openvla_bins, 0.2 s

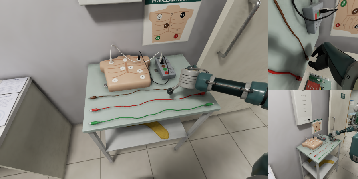R 328 -49 686, 73 33 60, -18 -76 63, 9, tips 15 30 125, 16 64 125, 6 44 74, -10 41 66, -21 39 60. Base. Head -10 50. Camera 529, 0 -64 -77

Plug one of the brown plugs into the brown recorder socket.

128 134 135 128 128 128 23 128 128 128 128 128 128 128 128 128 128 128 128 128 128 128 128 128 128 128 128
